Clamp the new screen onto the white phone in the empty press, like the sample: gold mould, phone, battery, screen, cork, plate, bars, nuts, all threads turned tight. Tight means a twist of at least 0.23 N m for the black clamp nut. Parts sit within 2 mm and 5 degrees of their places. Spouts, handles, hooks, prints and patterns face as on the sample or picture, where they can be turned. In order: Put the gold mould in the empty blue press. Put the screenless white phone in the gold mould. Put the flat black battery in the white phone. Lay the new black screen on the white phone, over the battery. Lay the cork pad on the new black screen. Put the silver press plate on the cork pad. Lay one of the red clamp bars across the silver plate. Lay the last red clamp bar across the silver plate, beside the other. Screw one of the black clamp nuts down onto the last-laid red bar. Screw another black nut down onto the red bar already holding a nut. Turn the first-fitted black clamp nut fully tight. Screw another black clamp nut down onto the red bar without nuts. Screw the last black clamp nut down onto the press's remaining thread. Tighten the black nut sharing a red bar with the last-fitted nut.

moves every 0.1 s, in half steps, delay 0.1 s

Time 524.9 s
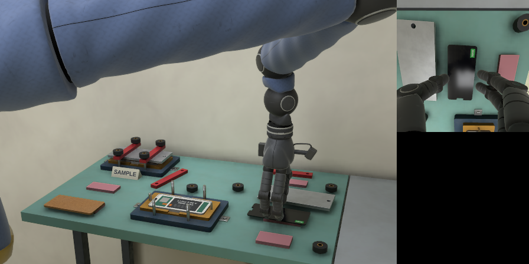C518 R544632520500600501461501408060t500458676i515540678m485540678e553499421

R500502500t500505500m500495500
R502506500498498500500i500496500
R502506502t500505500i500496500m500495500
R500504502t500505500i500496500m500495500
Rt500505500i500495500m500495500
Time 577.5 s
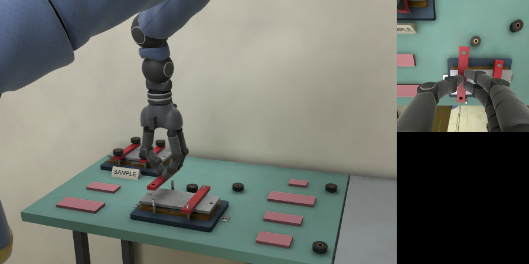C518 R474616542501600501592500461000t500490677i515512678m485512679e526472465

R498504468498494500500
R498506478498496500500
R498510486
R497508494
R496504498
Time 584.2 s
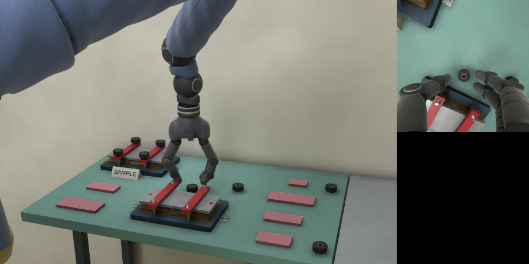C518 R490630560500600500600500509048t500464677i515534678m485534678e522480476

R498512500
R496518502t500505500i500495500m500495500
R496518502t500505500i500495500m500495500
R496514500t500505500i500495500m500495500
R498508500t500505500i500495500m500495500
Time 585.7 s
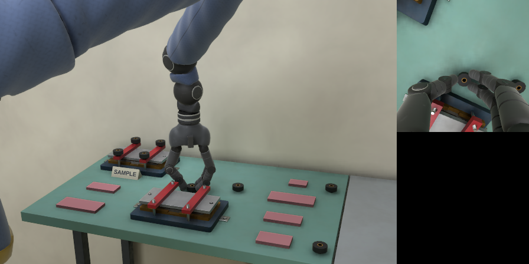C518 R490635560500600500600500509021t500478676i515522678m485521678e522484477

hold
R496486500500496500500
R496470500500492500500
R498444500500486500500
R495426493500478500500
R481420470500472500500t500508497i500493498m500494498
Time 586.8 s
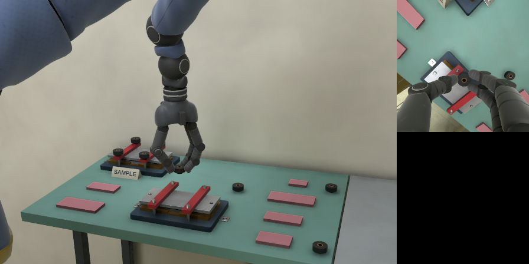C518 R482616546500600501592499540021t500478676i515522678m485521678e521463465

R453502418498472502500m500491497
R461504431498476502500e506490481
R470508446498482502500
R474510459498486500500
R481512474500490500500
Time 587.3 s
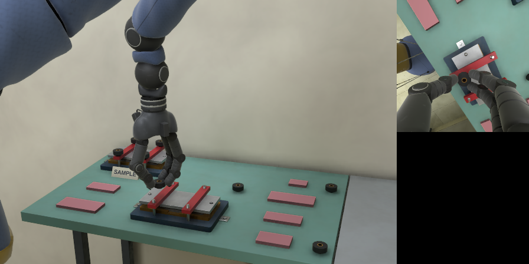C518 R471616525500600501579499562021t500478676i515522678m485521678e522459459

R486512482500492502500
R493512489
R496508496498498500500
R496504500
R496502500500498500500
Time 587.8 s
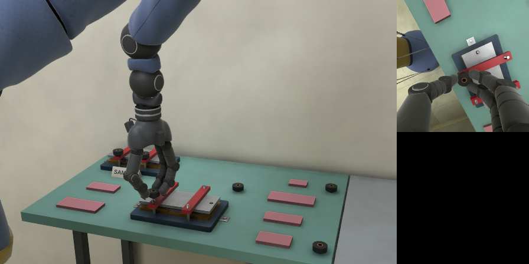C518 R468620519500600500574500567021t500478676i515522678m485521678e523461459

hold
hold
hold
hold
hold
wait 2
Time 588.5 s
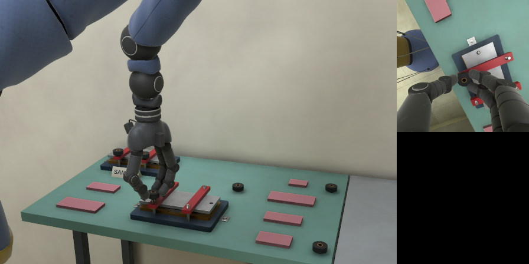C518 R468621519499600500573500568021t500478676i515522678m485521678e524461459

R496498502500500498500
R496500502
hold
R498502500
R498504500
R498504500
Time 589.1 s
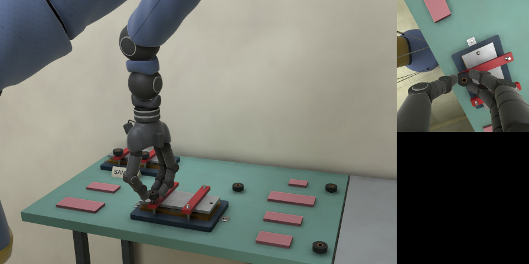C518 R468621519500600501573500568021t500478676i515522678m485521678e523461460

R498504500
Rt500508498i500492498m500493498
Rt500509497m500493498
Rt500511496i500492497m500492497
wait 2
R496500502498522500500
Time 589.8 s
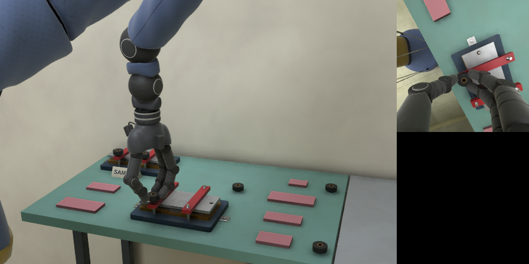C518 R468622519500600501573499568020t500478676i515521677m485520677e523462461

R496500502498546500500i500492497m500491497e508512501
R496500502500570500500
R496500502500590500500e517522494
R498500502500598500500
R498500504500600498500
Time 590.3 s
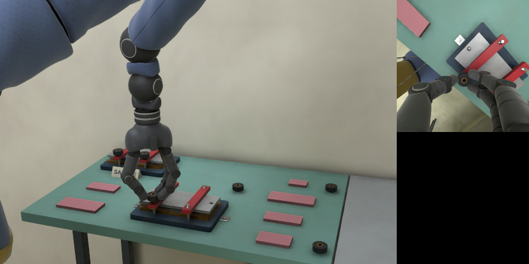C518 R468622519500600500596500527020t500478676i515521677m485521677e525465460

R498500502500600498500e519526492
R498500502500600500500
R498500502500600500500e517526492
R498500502500600500500
R498500502500600498500
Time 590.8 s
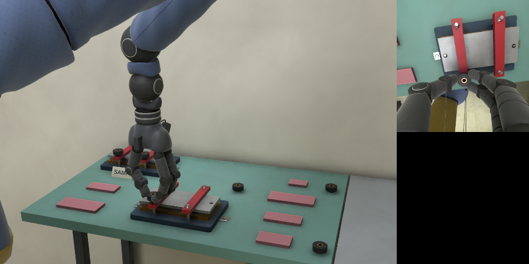C518 R468622520500600500580500441020t500478676i515521677m485521677e529471459

R498500502500600498500e517526494
R498500500500600500500
R498500500500600500500e515526492
R498500500500598498500
R498500500500600498500e513522493
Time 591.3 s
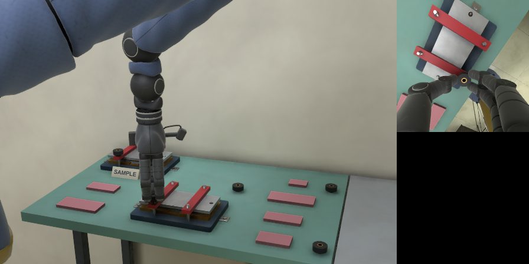C518 R469622520500600500502500400020t500478676i515521677m485521677e533477457

R498500500502600500500
R496500500502600500500e515526490
R496500500500600500500
R496500500500598500500
R496500500500598500500e511522491
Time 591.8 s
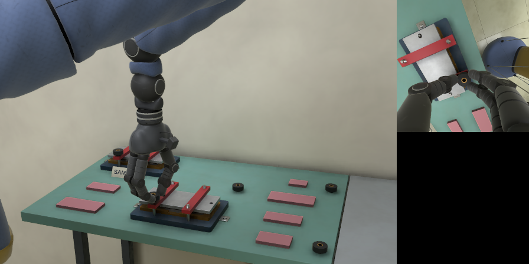C518 R469622520500600500422500437020t500478676i515521677m485520677e537483455

R496500500500600498500
R496500500500600498500
R496500500500600500500e513526491
R494500499500600500500
R494500499500600500500e509522495
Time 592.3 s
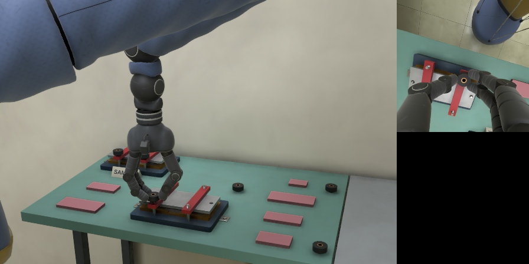C518 R469622519500600500402500522020t500478676i515521677m485520677e539488453

R494500499500600500500
R494500499500598500500e509522493
R494500499500600500500
R494500499500600498500
R494500501500600498500e508522497
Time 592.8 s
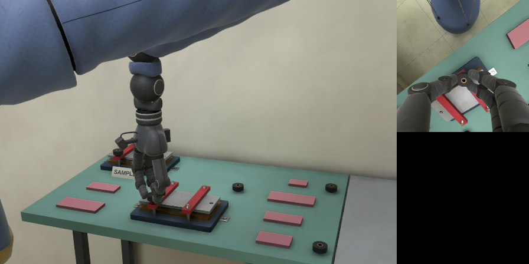C518 R469622519500600500458500591020t500478676i515520677m485520677e541493452

R494500501500600500500
R494500501500586500500e509518493
R496500502500552500500
hold
R496500500
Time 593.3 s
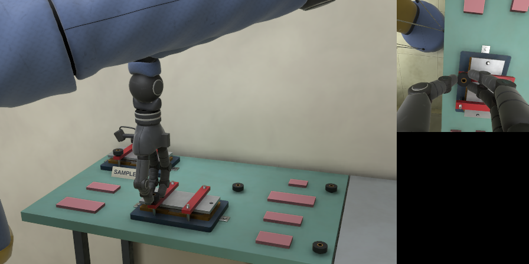C518 R468622519500600500533500595020t500478676i515520677m485520677e542497452

hold
R498498500500500500500
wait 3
R496500500500498500500t500509497i500495499m500494498
R496500500500492500500t500503499i500498500m500498500
R496500500500474500500t500499500i500501500m500501500
R496500500500452500500t500498500i500502500m500502500
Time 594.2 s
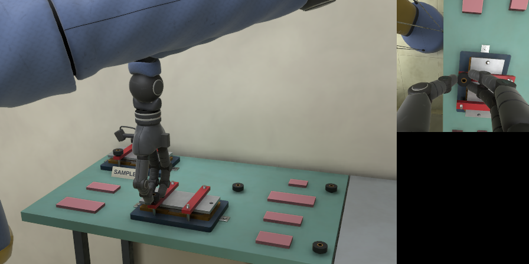C518 R468622519500600500533500594020t500478676i515521677m485520677e542497452

R498500500500428500500t500497500i500503500m500503500e500490496
R498500500500410500500i500502500
R498498502500402500500e496486502
R500498500500402500500
R500498500500400500500e498482496
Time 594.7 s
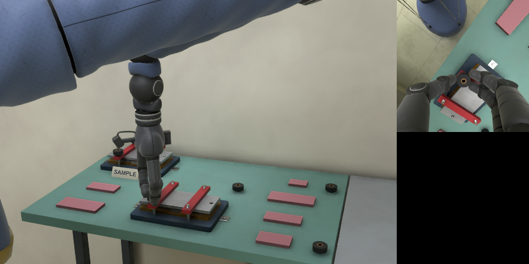C518 R468623519500600500467500594027t500474676i515524677m485524677e541494452

R500498502500400500500
R500496502500400500500t500499500i500501500m500501500e494480501
R500498502500402500500i500502500m500502500
R498498502500402500500t500499500
R498498502500400500500i500502501e492482503
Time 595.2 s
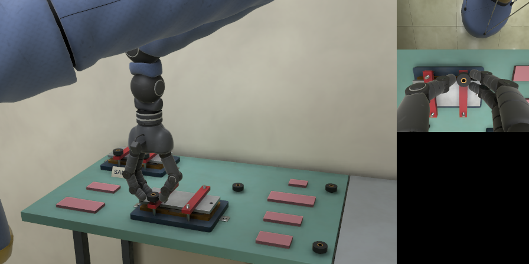C518 R469623519500600500405500532029t500473676i515525677m485525677e540489453

R498496504500402500500m500501501
R498496504500402500500
R496498502500402500500e491484505
R496498502500400500500
R496498502500400500500e489480505
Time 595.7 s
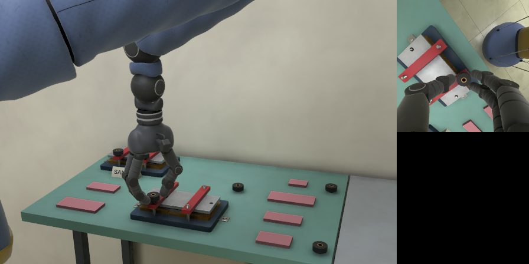C518 R469623520500600500417500445032t500473676i515527678m485526678e537484455

R496498502500402500500
R496498500500402500500
R496496500500400500500e492480503
R496496502500402500500
R496498502500402500500e489480507
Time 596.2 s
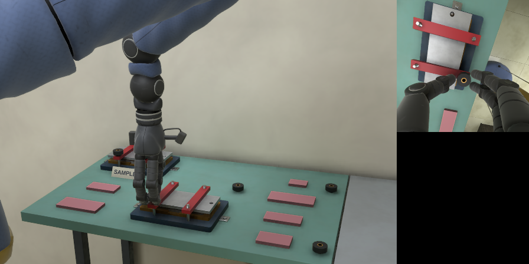C518 R468623520500600500492500400032t500473676i515527678m485526678e534478456

R496500500500402500500
R496496500500400500500
R496498498500402500500e488480503
R494498497500402500500
R496496498500400500500
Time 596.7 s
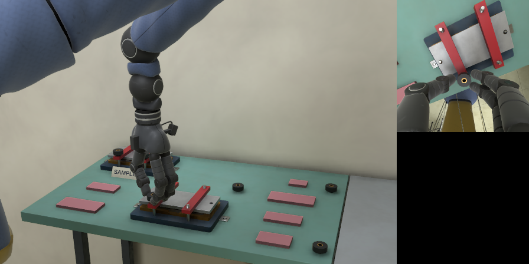C518 R468623520500600500574500432032t500473676i515527678m485526678e530473459

R496496500500400500500e490480503
R498498498500402500500
R498498500500402500500e487480505
R498498498498402500500
R496498498498402500500
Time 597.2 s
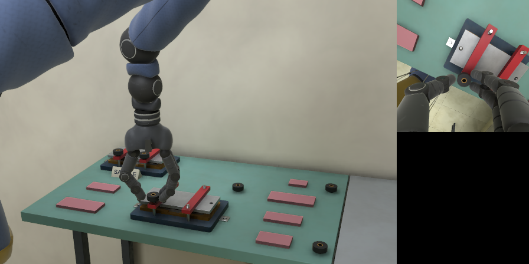C518 R468623519501600500599499517032t500473676i515527678m485526678e526467460

R498498498500414500500e490484503
R500496500500450500500
R498496502500484500500
hold
hold
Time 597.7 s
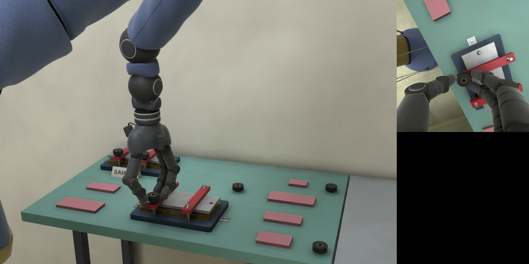C518 R468623519501600500573499569032t500473676i515527678m485526678e523463461

Rt500504500i500495500m500494500
R496496498500504500500
R496496498500512500500t500504500i500495500m500494500
R498496500500524500500t500504500i500495500m500498499
R496498502500554500500t500505500i500499500m500499499
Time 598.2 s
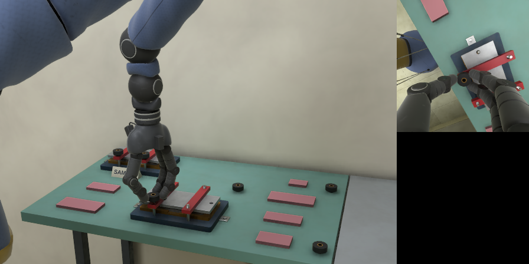C518 R468622519500600500577500564023t500477676i515522678m485522679e524463461

R496498502500584500500t500504499i500497499m500495499e515522494
R498498502500598500500t500508497i500493497m500491497
R498498504500602500500t500511495i500489496m500487496
R498498504500602498500m500489496e517524494
R498498502500602498500t500512496i500489497m500488497
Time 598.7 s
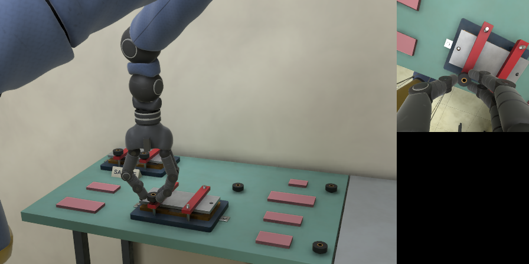C518 R468623519500600500600500491020t500479676i515521678m485520678e528468459

R498498502500602498500i500490497m500489497e515522494
R498498502500600500500
R498498502500600500500e517524492
R498498502500600500500
R498498502500602498500e515524494
